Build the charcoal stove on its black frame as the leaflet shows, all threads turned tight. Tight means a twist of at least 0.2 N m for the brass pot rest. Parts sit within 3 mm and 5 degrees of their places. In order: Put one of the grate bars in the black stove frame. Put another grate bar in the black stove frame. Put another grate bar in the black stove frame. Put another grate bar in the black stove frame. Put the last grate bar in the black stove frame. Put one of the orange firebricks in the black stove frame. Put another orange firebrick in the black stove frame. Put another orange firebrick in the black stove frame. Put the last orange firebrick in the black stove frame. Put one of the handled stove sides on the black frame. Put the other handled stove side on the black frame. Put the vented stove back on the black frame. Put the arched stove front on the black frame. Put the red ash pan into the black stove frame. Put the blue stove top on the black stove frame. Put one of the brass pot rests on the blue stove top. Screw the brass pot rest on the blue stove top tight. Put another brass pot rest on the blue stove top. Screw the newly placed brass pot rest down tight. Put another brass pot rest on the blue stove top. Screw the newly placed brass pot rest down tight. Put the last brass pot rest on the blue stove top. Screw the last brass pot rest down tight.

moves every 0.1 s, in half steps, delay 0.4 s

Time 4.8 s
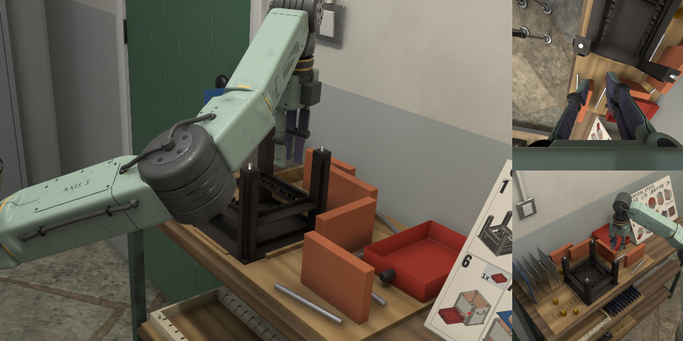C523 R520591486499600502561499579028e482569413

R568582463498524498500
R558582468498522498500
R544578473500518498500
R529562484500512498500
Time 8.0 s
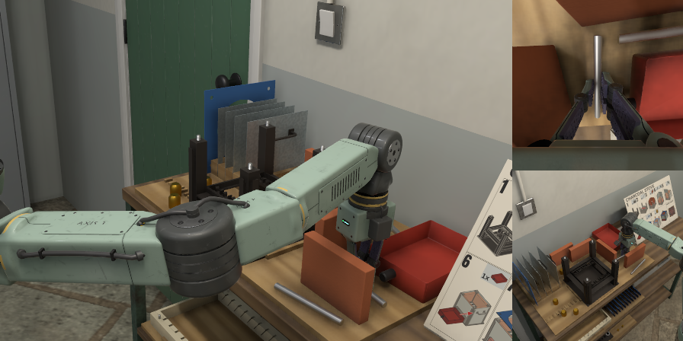C523 R551640468500600500586500552011e487590405

R502442500500502500500
R506414496502508502500
R509406491504514506500
R507416491507522508500
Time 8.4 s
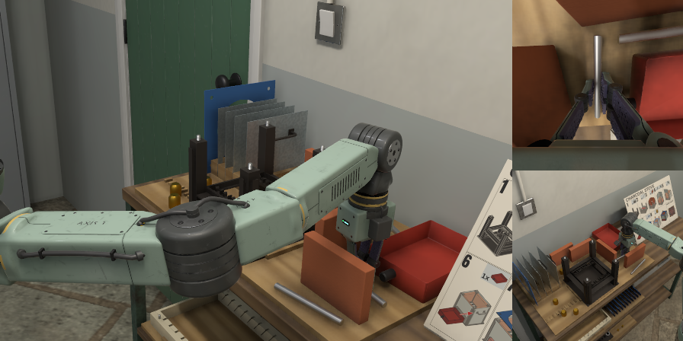C523 R551640468500600500586500552011e487590405

R502432498509530511500
R487442511511534513500
R470446528511534513500
R453450543511534513500
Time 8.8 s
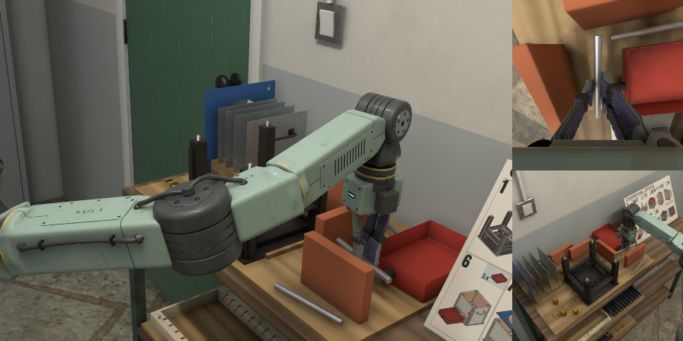C523 R552625467498600502588501547011e486583408

R438450558513534515500
R428454567513532515500
R427458573513530517500
R425464581513532517500
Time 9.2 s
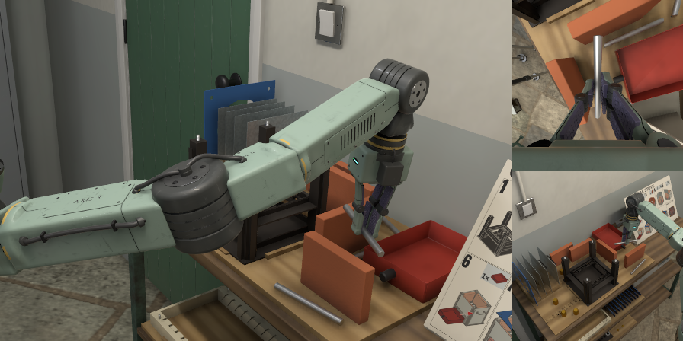C523 R549612469491599511596506526011e485578412

R430472585511532519500
R437484584509532519500
R449494582509532521500
R459504577507534522500
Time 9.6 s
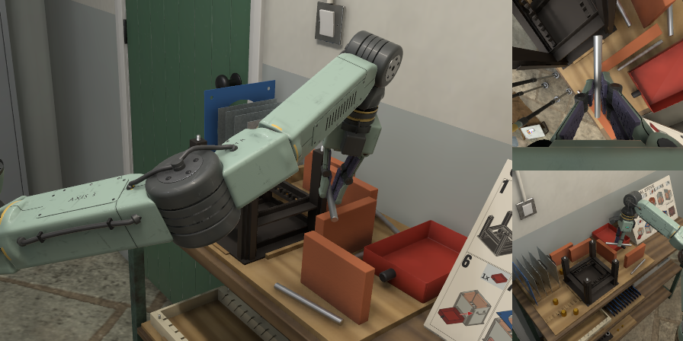C523 R535602483485596522599515503011e484576410

R465512573505534522500
R470518566503532522500
R468520562502532524500
R466518556502530524500
